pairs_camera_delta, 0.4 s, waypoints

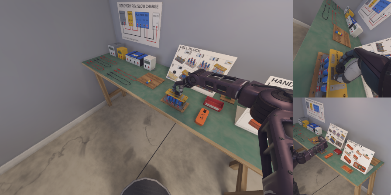R 202 -31 648, 1 72 69, -33 -65 68, 38, tips 13 14 104, 20 64 105, 5 65 105, -8 33 53, -18 33 49. Base. Camera 526, 0 -72 -70

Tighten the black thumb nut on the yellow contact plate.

position x=+1 y=-1 z=+1 rotation rx=+0.0 ry=-27.5 rz=-26.8 grip=-2 thumb thumb_x=+0 thumb_y=+2 thumb_z=+0 index index_x=+0 index_y=-3 index_z=+0 middle middle_x=+0 middle_y=-2 middle_z=+0 ring ring_x=+0 ring_y=+0 ring_z=+2 little little_x=+0 little_y=+0 little_z=+1 | base forward=+0 left=+0 turn_left=+0.0
